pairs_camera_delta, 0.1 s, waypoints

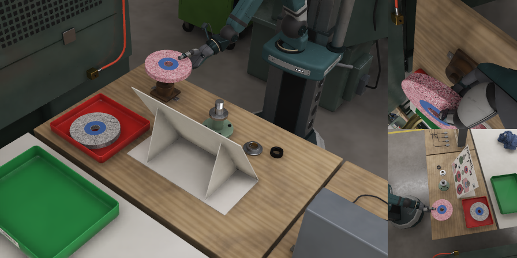R -55 -264 1887, -73 19 -65, -32 75 58, 15, tips 15 33 124, 21 63 126, 4 63 125. Base. Camera 1180, 4 -76 -65

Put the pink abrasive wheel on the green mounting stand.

position x=+30 y=+2 z=-40 rotation rx=-0.2 ry=-3.4 rz=-2.3 grip=-15 thumb thumb_x=+4 thumb_y=+26 thumb_z=-11 index index_x=-1 index_y=-20 index_z=-7 middle middle_x=+1 middle_y=-10 middle_z=-3 | base forward=+0 left=+0 turn_left=+0.0
